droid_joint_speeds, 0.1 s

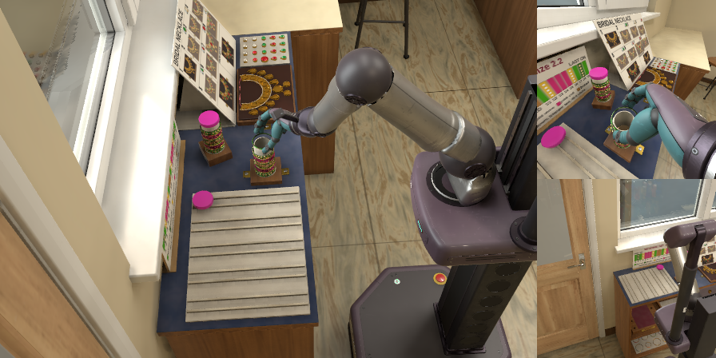R joints -5 43 -39 122 -7 -28 82, 508 -255 147, 57 6 -82, 21 -98 7, 55, tips 16 9 125, 23 78 125, 6 81 126, -10 41 62, -21 40 56. Torso joints 766. Base. Camera 451 798 1297, 3 -62 -78, -100 3 -6

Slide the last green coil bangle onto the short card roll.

[0.02, 0.22, 0.04, -0.02, 0.07, -0.16, 0.06, 0.59, 0.009, 0.010, 0.000, 0.000, 0.000, 0.000, 0.000, 0.000, 0.000, 0.000, 0.000, 0.000, 0.000, 0.000, 0.000, -0.006, 0.000, 0.000, 0.00]
